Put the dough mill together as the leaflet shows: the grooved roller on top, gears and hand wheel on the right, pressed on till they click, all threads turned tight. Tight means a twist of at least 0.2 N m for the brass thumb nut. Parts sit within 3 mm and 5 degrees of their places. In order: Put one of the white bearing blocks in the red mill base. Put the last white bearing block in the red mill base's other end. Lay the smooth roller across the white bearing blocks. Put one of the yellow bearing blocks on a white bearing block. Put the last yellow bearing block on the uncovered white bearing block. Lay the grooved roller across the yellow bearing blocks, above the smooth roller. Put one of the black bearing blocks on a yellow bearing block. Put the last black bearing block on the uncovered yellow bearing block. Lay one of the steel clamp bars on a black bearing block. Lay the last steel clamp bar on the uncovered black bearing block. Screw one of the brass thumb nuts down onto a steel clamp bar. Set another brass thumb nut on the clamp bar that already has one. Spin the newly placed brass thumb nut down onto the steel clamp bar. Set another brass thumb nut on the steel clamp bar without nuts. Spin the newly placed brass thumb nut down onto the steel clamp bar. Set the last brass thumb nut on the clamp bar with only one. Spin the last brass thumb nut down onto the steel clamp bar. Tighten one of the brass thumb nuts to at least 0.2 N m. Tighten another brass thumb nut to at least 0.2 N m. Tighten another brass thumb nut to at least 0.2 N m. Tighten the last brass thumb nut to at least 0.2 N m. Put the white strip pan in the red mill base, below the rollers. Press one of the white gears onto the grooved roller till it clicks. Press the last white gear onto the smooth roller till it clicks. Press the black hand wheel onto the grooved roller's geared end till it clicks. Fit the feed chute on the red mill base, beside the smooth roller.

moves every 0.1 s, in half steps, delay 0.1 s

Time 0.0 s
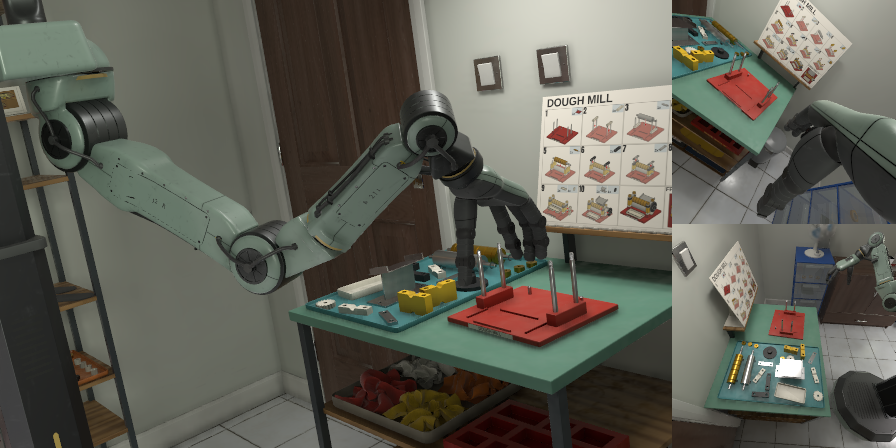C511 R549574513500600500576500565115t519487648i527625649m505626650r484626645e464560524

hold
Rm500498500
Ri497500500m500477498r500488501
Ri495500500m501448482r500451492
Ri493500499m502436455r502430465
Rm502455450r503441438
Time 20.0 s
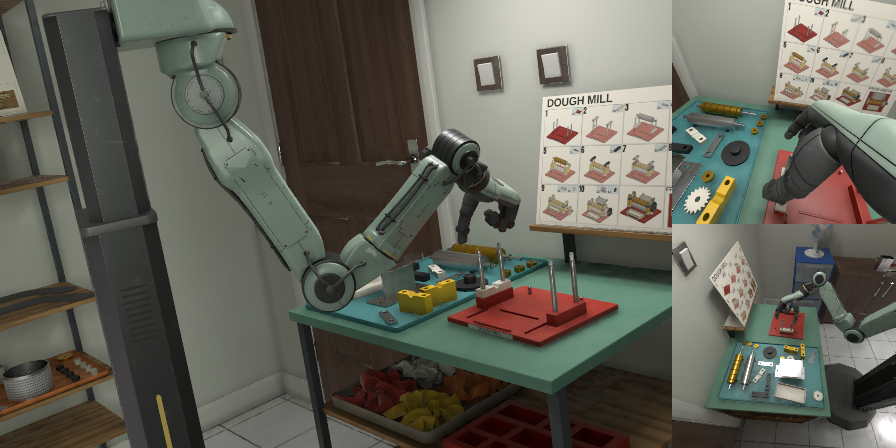C511 R566589628483589541593500538057t519505649i519608651m508553589r487548579e480590581

R476524572500552498500
R478524568502550500500t500498500
R479522566502548500500
R476522568500546500500
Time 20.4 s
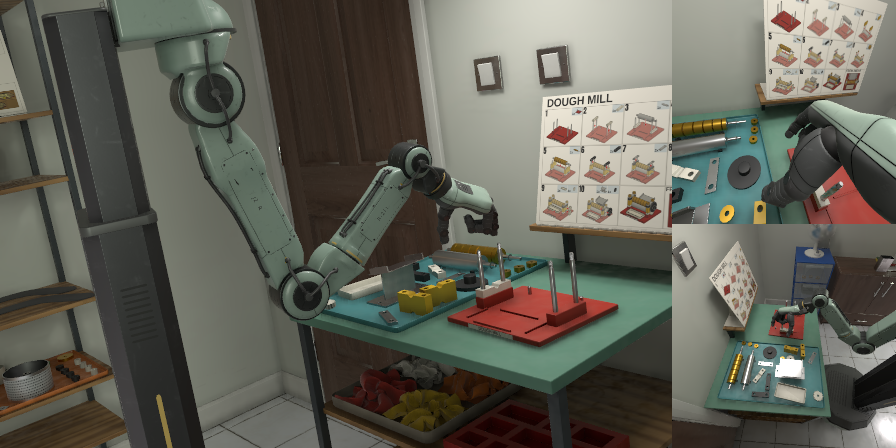C511 R561594646502589545600501493062t519501648i519611650m508553590r487548579e465594588

R476522568500546500500
R478520568500548500500
R478522572500550500500
R477524578500554500500
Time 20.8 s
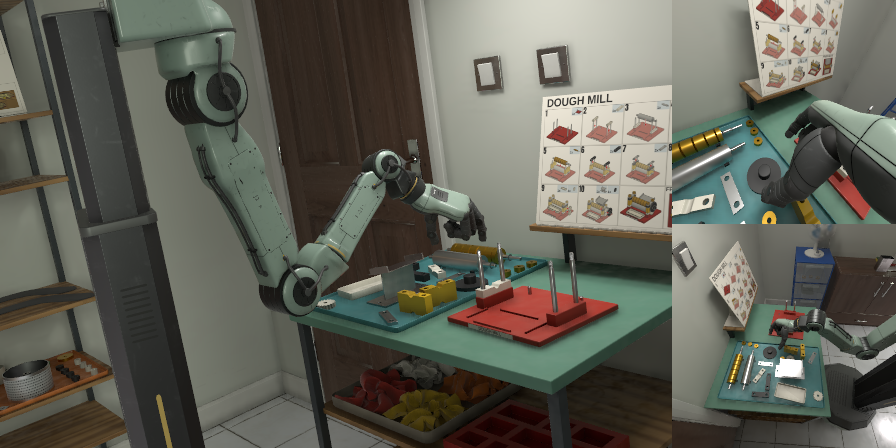C511 R556598661518589541591501458062t519501649i519611650m508553590r487548579e463593597

R477524580500554500500
R477522578500552500500
R480520572500550500500
R481518566500544502500
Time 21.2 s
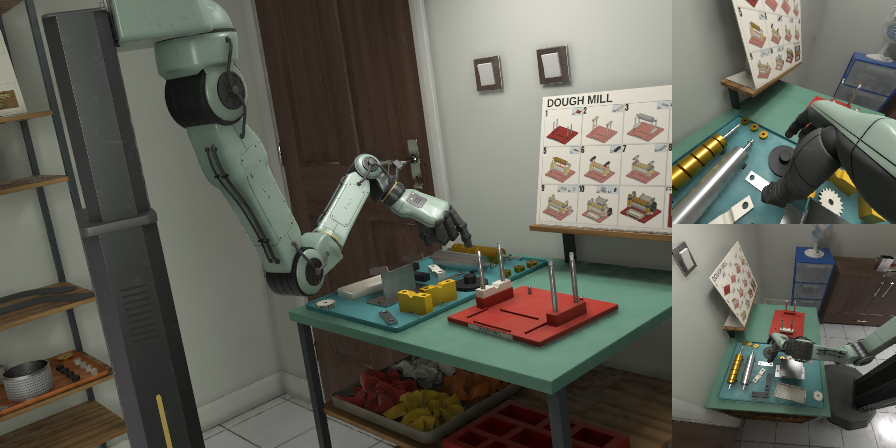C511 R552604678534589531567500426062t519501649i519611650m508553590r487548579e467586615

R483518561500540502500
R486516555500538502500
R487514549500532502500
R487514543500528500500
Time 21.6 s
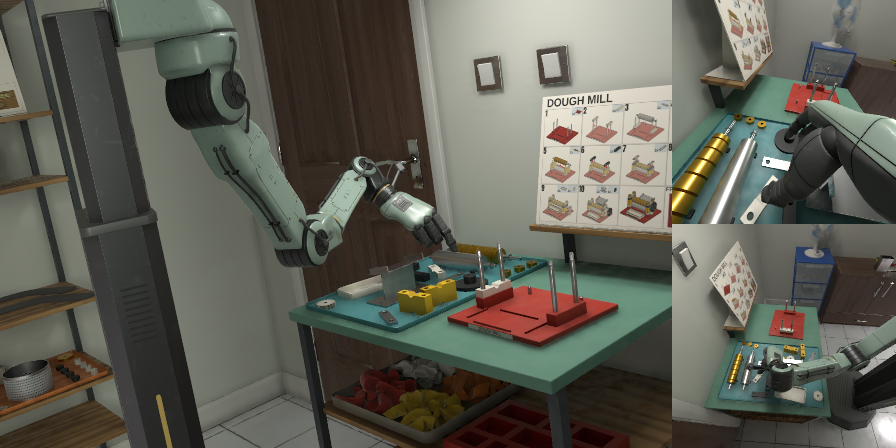C511 R548607690542589519541500409062t519501649i519611650m508553590r487548579e471576633

R488516539500526500500
R490518537502526502500
R492528531502520502500
R496532522500514502500
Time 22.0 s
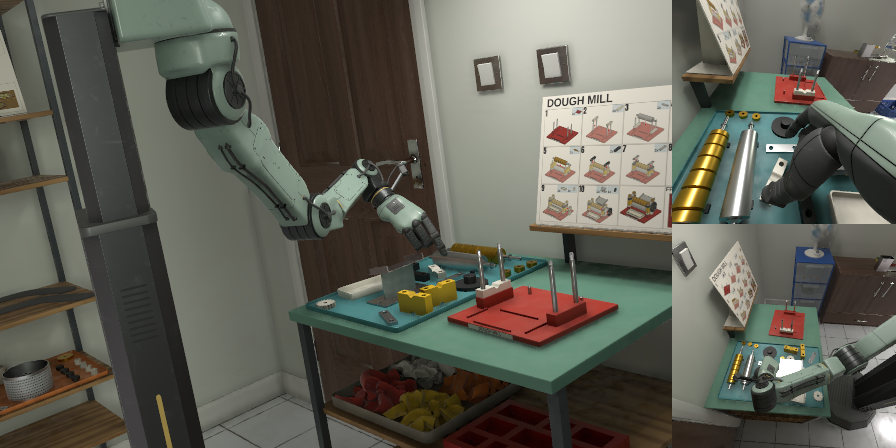C511 R546611698545589510521500402062t519501649i519611650m508553590r487548579e474564645

R497522510
hold
hold
R500498500502500500500
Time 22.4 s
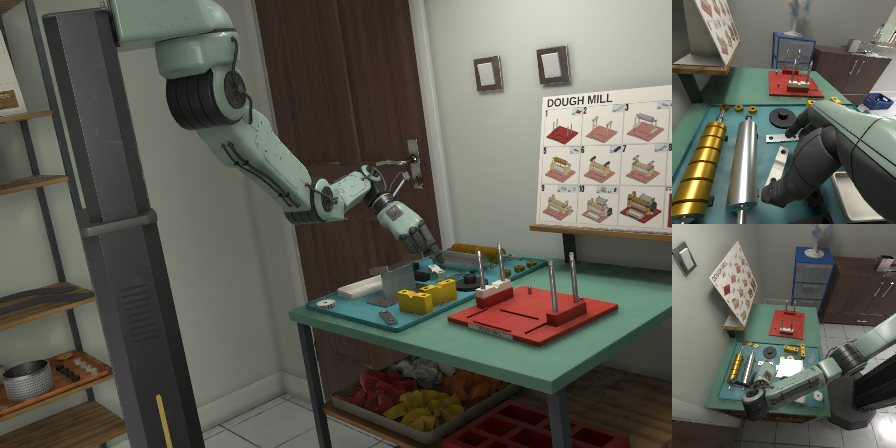C511 R545615700545589508517500401062t519501649i519611650m508553590r487548579e475561647

R500500500
hold
hold
R500502500
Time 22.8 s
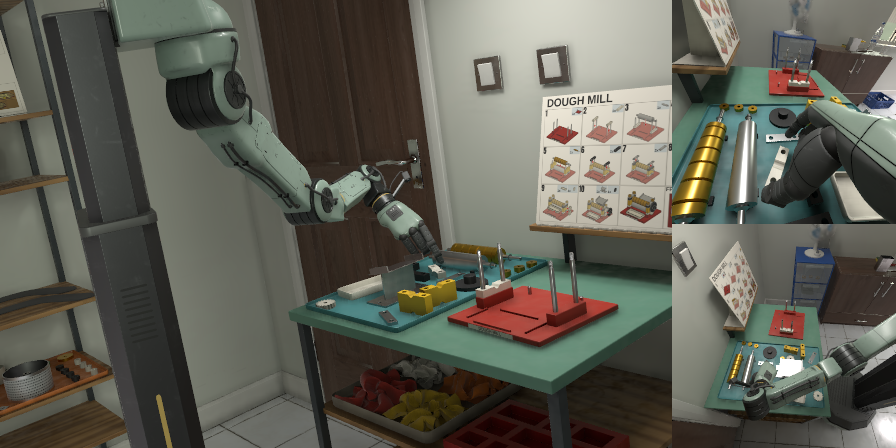C511 R545616700545589508517501401062t519501649i519611650m508553590r487548579e475561647

R502520500
R502540500
R502546498
R500542498t500502500i500498500
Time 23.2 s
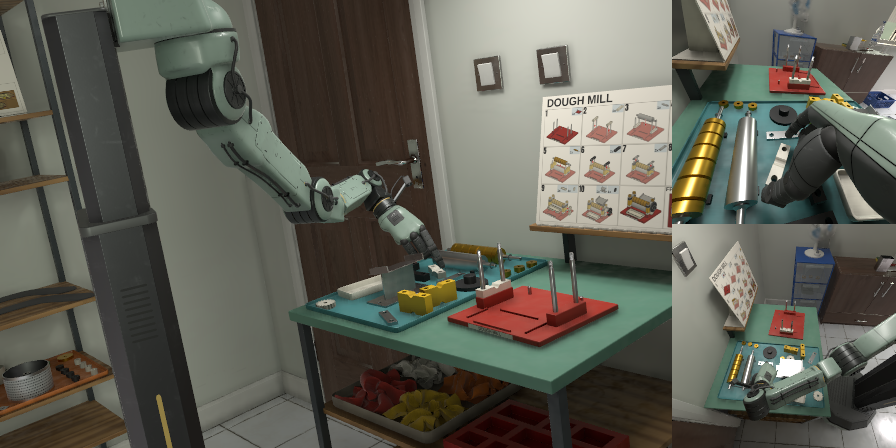C511 R546620700545589508517500401062t519501649i519611650m508553590r487548579e476561648

R500524496t500504500i500496500
R500508496t501511501i501490501m500500497r500500498
Rt500503500i500497500m500499500r500500501
Rt500498500i500502500m500500501r500500501
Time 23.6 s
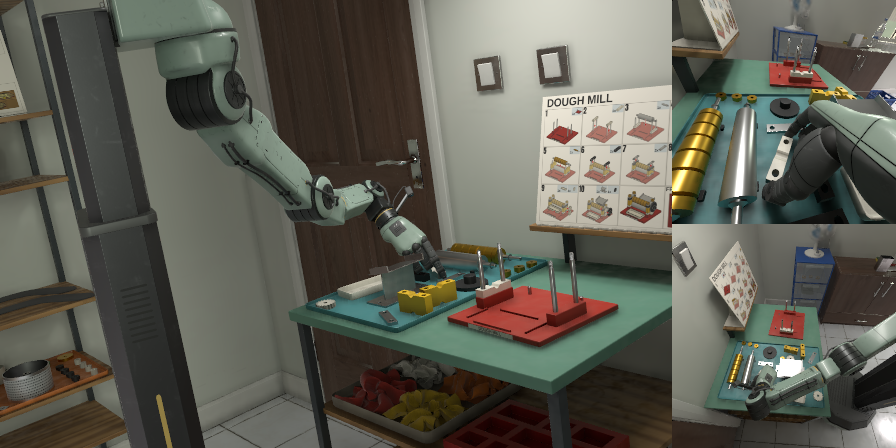C511 R546626700545589508517500401054t520506649i520606650m508553588r487548579e476560648

hold
Rt500507500i500493500m500500499r500500499
Rt500516500i501484500m500500496r500500496
Rt501522499i502478499
Rm500500496r500500496
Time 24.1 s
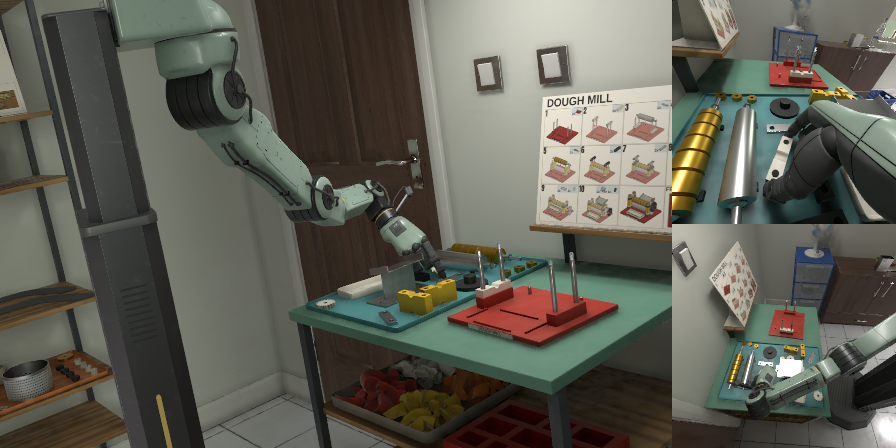C511 R546626700545589508517501401053t520507649i520605650m508552586r487548577e476560648

Rt501522499i501478499m500500496r500500497
Rm500500496r500500497
Rm500500496r500501497
hold
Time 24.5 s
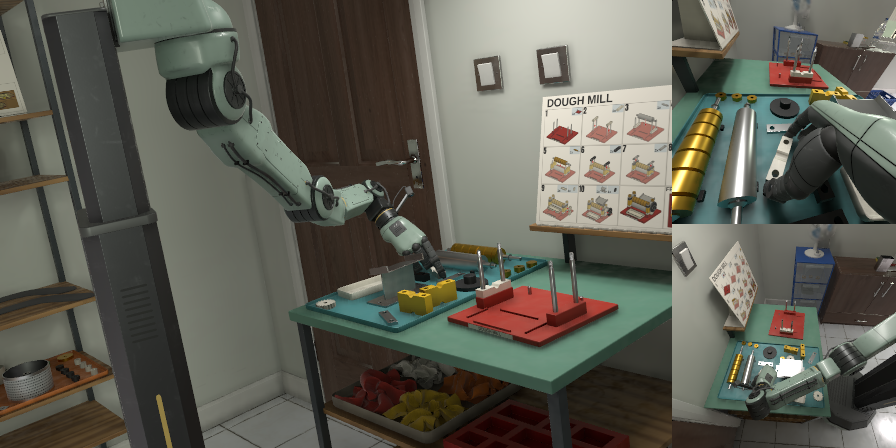C511 R546626700545589508517500401052t520507649i520604650m508553581r487549573e476560648

Rm500500496r500501497
R500488500
R500464498m500501497r500501497
R503444494498498500500
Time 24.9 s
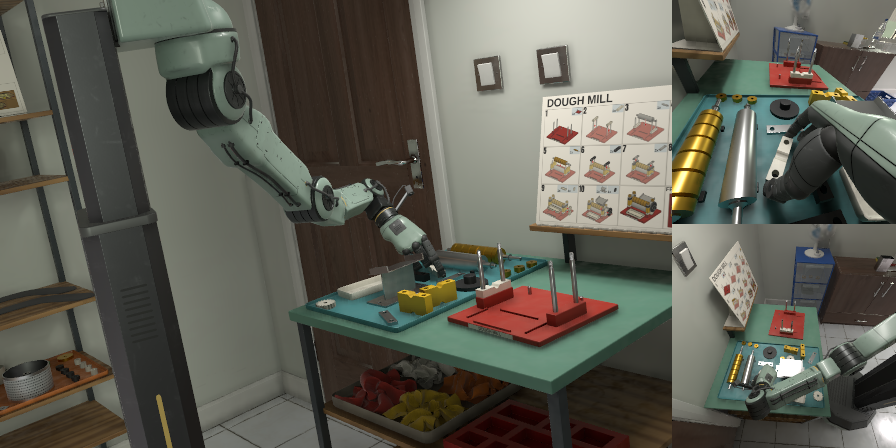C511 R546624700545589508517500401052t520507649i519604650m508553578r486550570e476560648

R506434485498492500500
R509432477500490500500m500501499r500501499
R514442467500486500500
R519454456500482498500
